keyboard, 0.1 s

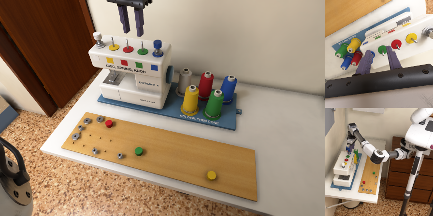R -87 253 514, 0 100 1, -89 0 46, 36. Base. Camera 588, -1 76 65, 100 1 0

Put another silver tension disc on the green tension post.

> a19 f10 s8 q3
